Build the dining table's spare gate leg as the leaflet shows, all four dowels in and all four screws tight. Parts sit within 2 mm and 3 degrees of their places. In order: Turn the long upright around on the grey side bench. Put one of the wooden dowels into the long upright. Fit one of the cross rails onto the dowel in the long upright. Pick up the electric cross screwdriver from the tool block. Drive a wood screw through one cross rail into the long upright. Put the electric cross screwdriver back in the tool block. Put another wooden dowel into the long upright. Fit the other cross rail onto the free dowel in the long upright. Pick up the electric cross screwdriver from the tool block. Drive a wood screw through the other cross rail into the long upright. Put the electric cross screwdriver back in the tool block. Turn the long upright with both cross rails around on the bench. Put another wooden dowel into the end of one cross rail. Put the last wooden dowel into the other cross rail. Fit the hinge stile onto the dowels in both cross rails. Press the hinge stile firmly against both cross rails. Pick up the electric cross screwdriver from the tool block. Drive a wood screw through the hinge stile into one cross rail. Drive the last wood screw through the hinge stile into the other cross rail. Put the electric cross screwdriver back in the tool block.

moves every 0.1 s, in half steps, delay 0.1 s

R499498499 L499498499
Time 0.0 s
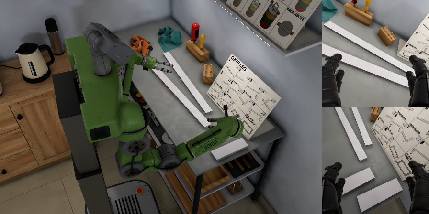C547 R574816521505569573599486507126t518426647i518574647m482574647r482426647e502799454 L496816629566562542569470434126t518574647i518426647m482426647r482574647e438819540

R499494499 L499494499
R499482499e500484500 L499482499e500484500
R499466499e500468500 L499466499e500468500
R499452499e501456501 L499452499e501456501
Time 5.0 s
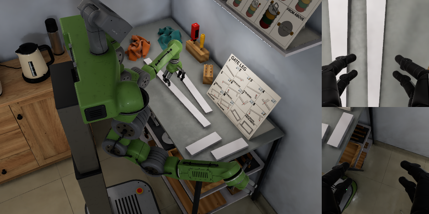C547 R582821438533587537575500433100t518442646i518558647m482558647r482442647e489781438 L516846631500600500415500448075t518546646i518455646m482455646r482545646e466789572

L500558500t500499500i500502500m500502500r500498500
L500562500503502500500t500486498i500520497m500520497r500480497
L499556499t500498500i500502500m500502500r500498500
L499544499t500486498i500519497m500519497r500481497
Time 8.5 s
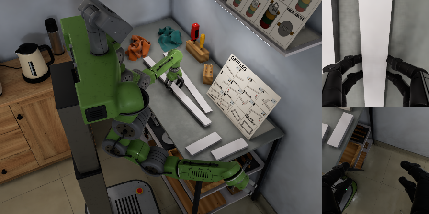C547 R582821438533587537575500433100t518442646i518558647m482558647r482442647e489781438 L516860631500600501414500449038t519525645i518471646m482472646r482526645e466792572

L499434499
L500434500
L500436500
L500438500
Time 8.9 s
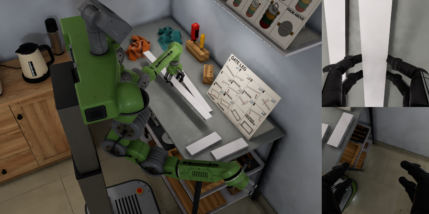C547 R582821438533587537575500433100t518442646i518558647m482558647r482442647e489781438 L516846631500600501414500449038t519525645i518471646m482472646r482526645e466789572

L497442500
L497450500
L499460499
L499476499
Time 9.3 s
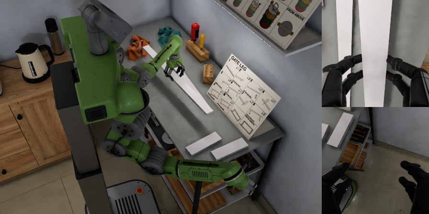C547 R582821438533587537575500433100t518442646i518558647m482558647r482442647e489781438 L516836631500600501414500449038t519525645i518471646m482472646r482526645e467786572

hold
hold
hold
L499496499 B498502501
B491507503
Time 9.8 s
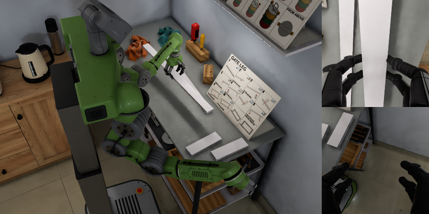C547 R582821438533587537575500433100t518442646i518558647m482558647r482442647e489781438 L516834631500600500414500449038t519525645i518471646m482472646r482526645e467785573

B482514506
B472521510
B464528513
B456534516
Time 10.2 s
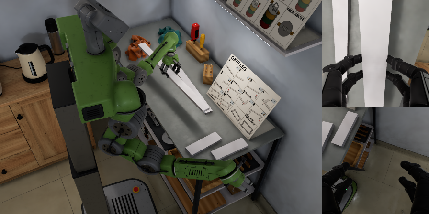C547 R576822443532587538576501435100t518442646i518558647m482558647r482442647e481781441 L507834634499600501415500447038t519525645i518471646m482472646r482526645e457785576

B451538517
L499498501499500499500 B448540519
B447541519
B447540519
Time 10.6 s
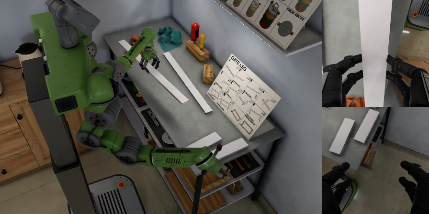C547 R549821461530587540579500439100t518442646i518558647m482558647r482442647e454781454 L469834648500600500418500443038t519525645i518471646m482472646r482526645e421785587

B450538517
B455535516
B461531514
B469524512
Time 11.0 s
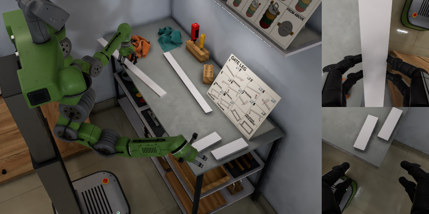C547 R528821473529587541582500443100t518442646i518558647m482558647r482442647e437781461 L440834657500600500421500439038t519525645i518471646m482472646r482526645e399785593

B478517508
B487510505
L506496495501500501500
L504496496
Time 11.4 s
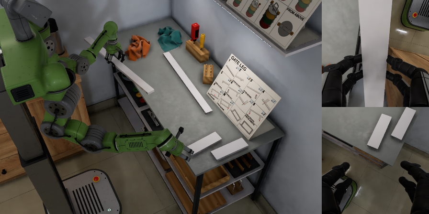C547 R516820480528587542583500445100t518442646i518558647m482558647r482442647e425781466 L423834661501600500422500437038t519525645i518471646m482472646r482526645e384785596

hold
hold
hold
hold
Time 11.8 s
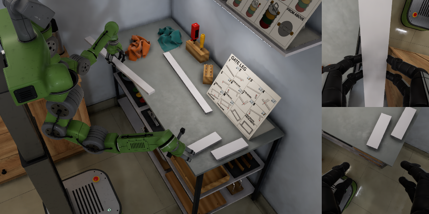C547 R518821480527587542583500445100t518442646i518558647m482558647r482442647e425781466 L425834661500600500422500437038t519525645i518471646m482472646r482526645e384785596

hold
hold
hold
L504496477
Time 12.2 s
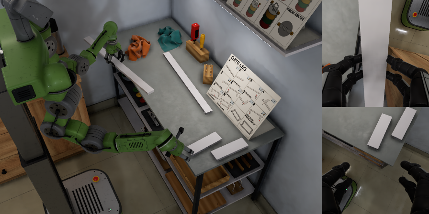C547 R517821480528587542583500445100t518442646i518558647m482558647r482442647e425781466 L424834661500600500422500437038t519525645i518471646m482472646r482526645e384785596

L507496455
L511496432
L516494420
L517496413
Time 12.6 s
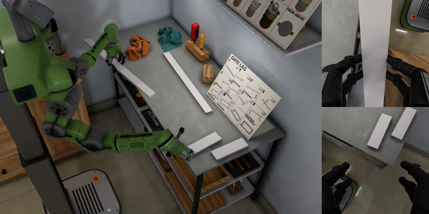C547 R517821480527587542583500445100t518442646i518558647m482558647r482442647e425781466 L426834651500600501422500437038t519525645i518471646m482472646r482526645e382788587

L520498410
L519498409
L519498409t500454472m500562448r500440453
L519498409
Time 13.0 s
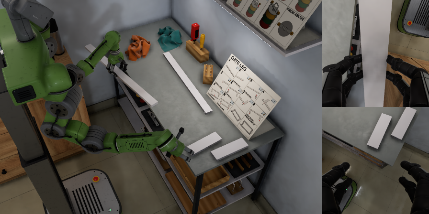C547 R517821480527587542583500445100t518442646i518558647m482558647r482442647e425781466 L430834632500600501422501437038t519525645i518471646m482472646r482526645e378790576

L519498409e483506458
L519496409e483506461
L519496409e486504467
L520498410
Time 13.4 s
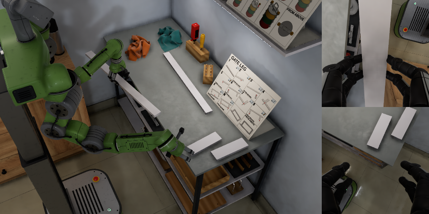C547 R517821480527587542583500445100t518442646i518558647m482558647r482442647e425781466 L434834616500600501422501437038t519525645i518471646m482472646r482526645e375791569

L519500409
L519498409
L519498409
L517498410
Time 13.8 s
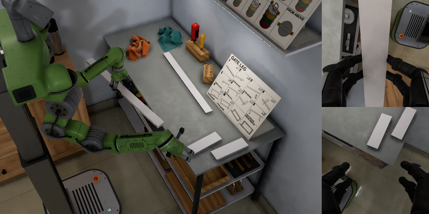C547 R517821480527587542583500445100t518442646i518558647m482558647r482442647e425781466 L438834597500600501422500437038t519525645i518471646m482472646r482526645e371790563

L517498410
L519498414497504500500
L517498424499512499500
L512498442499526499500
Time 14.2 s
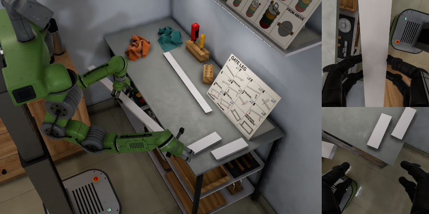C547 R517821480527587542583500445100t518442646i518558647m482558647r482442647e425781466 L443834577500600501421500439038t519525645i518471646m482472646r482526645e370789559

L507498461497538500500
Re500498500 L501496480499554501500e507512499
L499496493500564500500
L500496500499568499500
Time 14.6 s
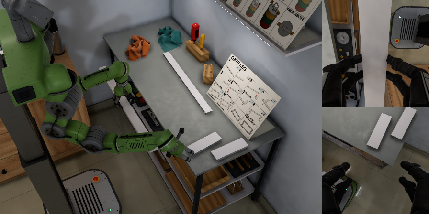C547 R517821479527587542583500445100t518442646i518558647m482558647r482442647e425781466 L444834569500600501406500466038t519525645i518471646m482472646r482526645e371791559

L499498501497568500500
L499498501500568500500
L497496500500568500500
L497496500500570500500
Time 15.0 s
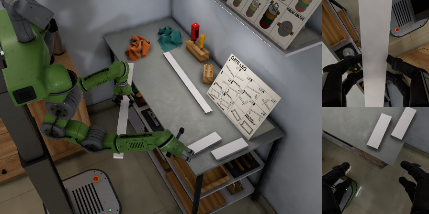C547 R517821480527587542583500445100t518442646i518558647m482558647r482442647e425781466 L445834569500600500401500516038t519525645i518471646m482472646r482526645e371793559

L497498500500570500500
L497498500500570500500e500498500
L497498500500568500500
L499496501500568500500
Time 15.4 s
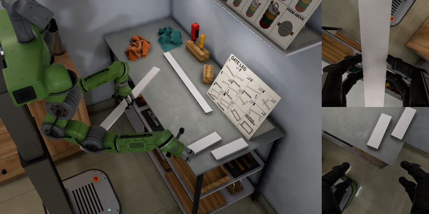C547 R517821480527587542583500445100t518442646i518558647m482558647r482442647e425780466 L445834569500600500418500557038t519525645i518471646m482472646r482526645e371793559

L497498500500568500500e500502500
Re501506499 L499496501500570500500
L497498500500570500500e497498500
L497498500500568500500
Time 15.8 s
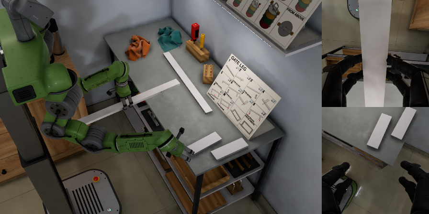C547 R517821480527587542583500445100t518442646i518558647m482558647r482442647e425780466 L445834569500600500455500589038t519525645i518471646m482472646r482526645e372794559

L497496500500568500500e497496500
L497498500500570500500
Re500502500 L497496500499570499500e500496500
L499498499499568499500
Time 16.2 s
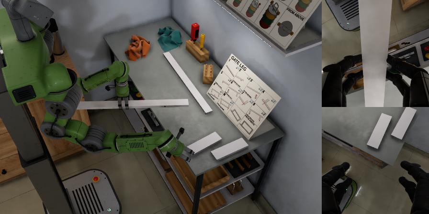C547 R517821479527587542583500445100t518442646i518558647m482558647r482442647e425780466 L445834569500600500511500599038t519525645i518471646m482472646r482526645e372794559

L497498500501568499500
L499496501501570499500
L499496501500570500500
L499496501500566500500
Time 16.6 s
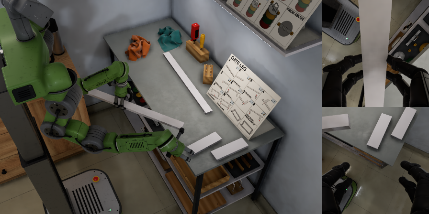C547 R517821480527587542583500445100t518442646i518558647m482558647r482442647e425780466 L445834569500600500552500585038t519525645i518471646m482472646r482526645e372795559

L497498500500564500500
L499496499500554500500
L497498500500540500500
L497498500500522500500
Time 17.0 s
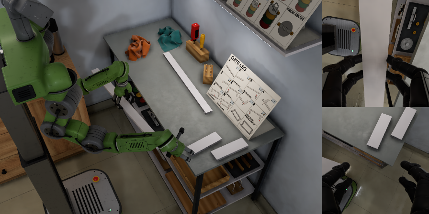C547 R517821480527587542583500445100t518442646i518558647m482558647r482442647e425780466 L445834569500600500585500553038t519525645i518471646m482472646r482526645e372796559

hold
hold
hold
L514496512
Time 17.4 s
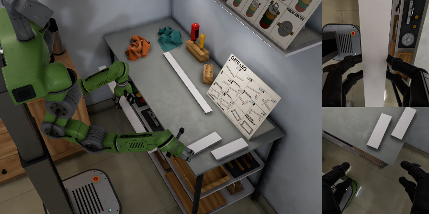C547 R517821480527587542583500445100t518442646i518558647m482558647r482442647e425780466 L445834569500600500590500545038t519525645i518471646m482472646r482526645e372796559

L532496525e534492510
L548496537e549482514
L558496544e559482519
L566496550e566484521
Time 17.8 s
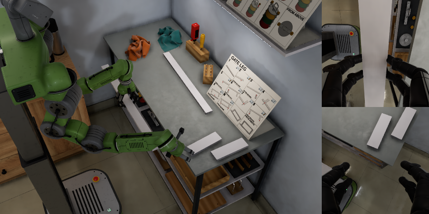C547 R517821479527587542583500445100t518442646i518558647m482558647r482442647e425780466 L451834574499600500589501545038t519525645i518471646m482472646r482526645e379794561

L568498552
L569494550
L569494550
L568496552502502496500
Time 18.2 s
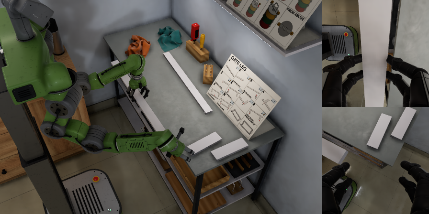C547 R517821480527587542583500445100t518442646i518558647m482558647r482442647e425780466 L465834584499600499589501545038t519525645i518471646m482472646r482526645e393791566

L563498550
L554508540
L543520531
L523538519
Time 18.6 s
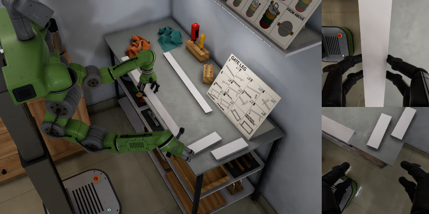C547 R517821480527587542583500445100t518442646i518558647m482558647r482442647e425780466 L479835594500600499590501544038t519525645i518471646m482472645r482526645e406786572

L510550510
L500560503
L500560500
L497562497
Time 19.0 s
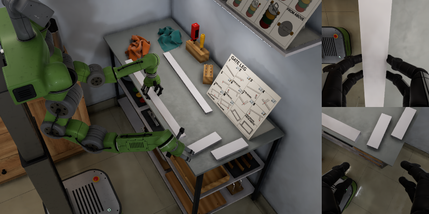C547 R517821480527587542583500445100t518442646i518558647m482558647r482442647e425780466 L483845598500600500590500544038t519525645i518471646m482472645r482526645e409786574

L497560497
L496552498i501562449m501562447r501440454
L497540500
L497530500
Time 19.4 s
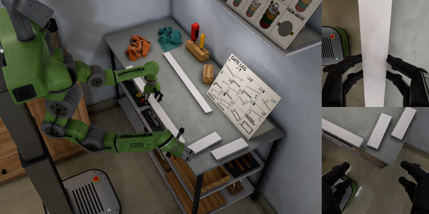C547 R517821480527587542583500445100t518442646i518558647m482558647r482442647e425780466 L483858597500600500590500544038t519525645i518471646m482472645r482526645e409787574

L496522498
L499514499
L496510498
L497502500
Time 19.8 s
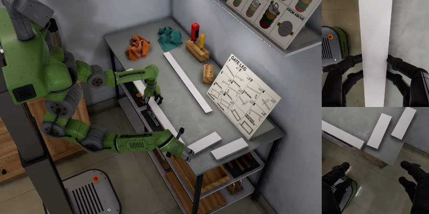C547 R517821480527587542583500445100t518442646i518558647m482558647r482442647e425780466 L483864597500600500590500544038t519525645i518472645m482472645r482526645e410787574

L497498500
hold
hold
L497498500t500474490i501540482m501540481r501462484
Lt500501500i500501500m500501500r500499500
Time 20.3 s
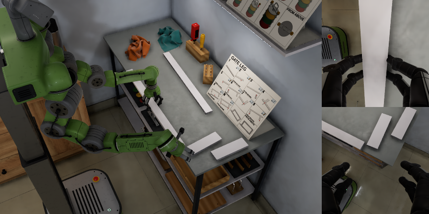C547 R517821480527587542583500445100t518442646i518558647m482558647r482442647e425780466 L483865597501600500590500544038t519526645i518472646m482472645r482526645e410787574

Li500499500m500499500r500501500
Lt500501500i500499500m500499500
Lt500501500i500499500m500499500r500500499
Lt500501500i500499500m500499500r500501500
Lt500508500i500492500m500492500r500509500
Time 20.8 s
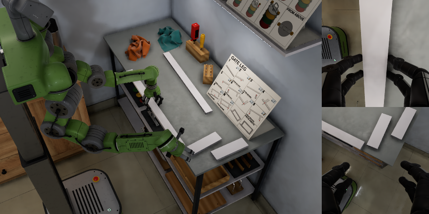C547 R517821479527587542583500445100t518442646i518558647m482558647r482442647e425780466 L483865597501600500590500544045t519529645i518469646m482469646r482530646e410787574

Lt500509501i500491501m500491501r500511501
Li500494501m500494501r500508501
Li500498500r500503500
hold
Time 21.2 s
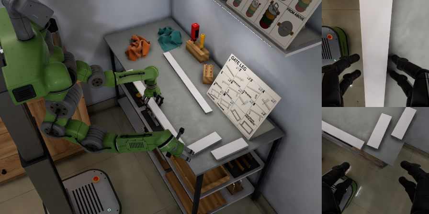C547 R517821479527587542583500445100t518442646i518558647m482558647r482442647e425780466 L483865597500600500590500544061t519538646i518462646m482462647r482538646e410787574

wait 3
L497492500
L497480500
L497462500t500506500i500495500m500494499r500505500
L500446500t500511500i500489500m500489499r500511500
L500432500t500513500i500487500m500487500r500513500
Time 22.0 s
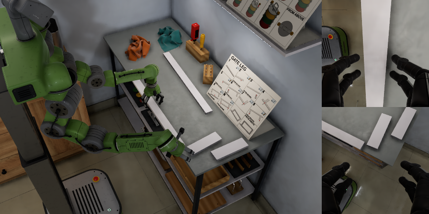C547 R517821480527587542583500445100t518442646i518558647m482558647r482442647e425780466 L483860597501600500590499544066t519541646i518459646m482459647r482541646e409787573

L497424500
L497428500
L499438501
L497458500
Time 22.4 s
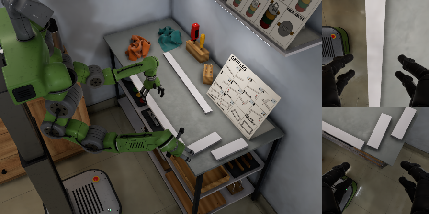C547 R517821479527587542583500445100t518442646i518558647m482558647r482442647e425780466 L483846597501600500590499544087t519552646i518449646m482448647r482551646e408786573

L499480501
hold
L497498500
L497498500
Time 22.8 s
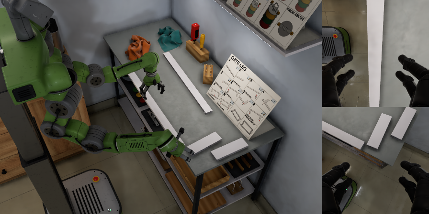C547 R517821479527587542583500445100t518442646i518558647m482558647r482442647e425780466 L483841597501600500590499544088t519552646i518448646m482448647r482552646e409785573

R497502500e503506500 L497504500e504508502
R497516500e503520500 L497516500e504520502
R497532500e503534500 L497532500e503534500
R497540500e503542500 L499540501e503542500
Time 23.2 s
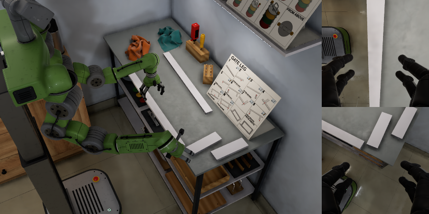C547 R517825479527587542583500445100t518442646i518558647m482558647r482442647e425784466 L483845597501600500590500544088t519552646i518448646m482448647r482552646e409789573

R497538500e503540500 L499538501e503540500
R499524501e503528500 L497524500e503526500
hold
hold
